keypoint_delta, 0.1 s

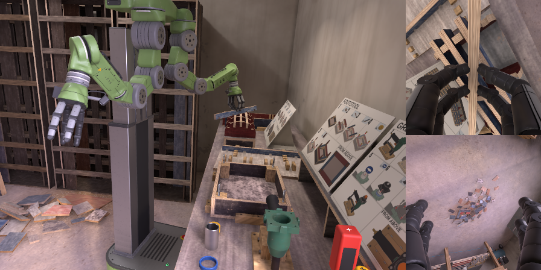R -357 233 733, -10 91 -41, 25 -38 -89, 126, tips 18 -74 147, 18 74 147, -18 74 147, -18 -74 147. L 238 342 1849, 19 97 -16, -72 25 65, 7, tips 19 11 145, 18 -12 146, -18 -12 145, -18 11 146. Base. Camera 571, 1 27 96, 100 -4 0

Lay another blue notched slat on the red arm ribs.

R500500500t500500500i500500500m500500500r500500500 L486500534512497500506500515t500468478i500545466m500544466r500455464 B500500500
